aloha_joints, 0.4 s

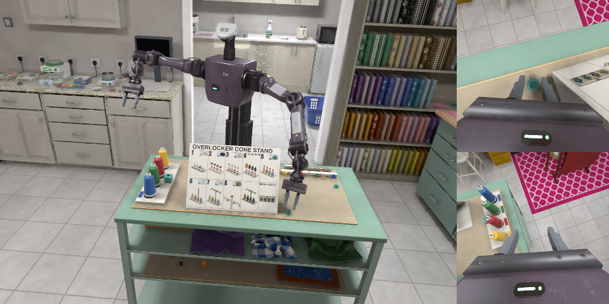R joints 107 64 -90 99 -71 -3 -69, 607 -288 1159, 55 15 -82, 26 -97 0, 61. L joints 75 72 -114 50 -23 20 -84, 522 682 853, 49 8 -87, 16 -99 0, 34. Torso joints 779. Base. Camera 1781 1126 1808, -75 -48 -46, -55 83 4
[1.301, 1.258, -1.994, 0.880, -0.404, 0.341, -1.468, 0.31, 1.869, 1.108, -1.574, 1.733, -1.239, -0.049, -1.196, 0.56, 0.779, 0.000, 0.000, 0.000]

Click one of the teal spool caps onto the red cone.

[1.307, 1.263, -1.993, 0.893, -0.410, 0.332, -1.470, 0.31, 1.869, 1.108, -1.574, 1.732, -1.239, -0.050, -1.196, 0.56, 0.779, 0.000, 0.000, 0.000]
